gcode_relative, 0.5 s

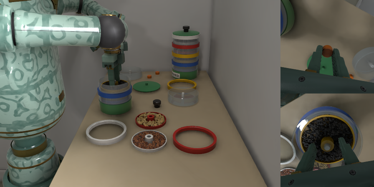R 322 160 940, 1 -1 -100, 26 97 -1, 48. L 328 339 942, 0 0 -100, -13 99 0, 22. Base. Camera 432 -853 1324, -1 92 -40, 100 -1 -4

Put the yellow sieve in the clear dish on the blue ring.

T1 G91 G1 X31.4 Y-39.5 Z38.8 A0.0 B0.0 C3.9 S48.2
T2 G91 G1 X-0.1 Y-12.1 Z18.0 A0.0 B0.0 C0.0 S0.0
